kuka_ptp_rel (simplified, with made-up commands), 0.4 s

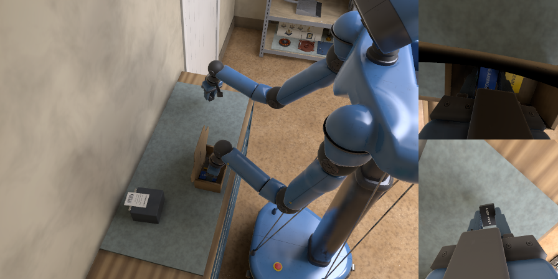R joints 19 28 71 -6 -86 23, 611 -422 78, 17 -17 -97, -67 -74 1, 31. L joints -28 8 92 -7 -87 28, 492 28 32, 25 1 -97, 1 -100 0, 46. Torso joints 703. Base. Camera 280 836 1336, 16 -60 -78, -97 -26 0

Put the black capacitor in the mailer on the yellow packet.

R: PTP_REL {A1 0.01, A2 0.02, A3 -0.05, A4 0.01, A5 0.03, A6 -0.01}
R: GRIP(29.3)
L: PTP_REL {A1 0.24, A2 0.76, A3 6.50, A4 0.52, A5 -7.19, A6 -0.97}
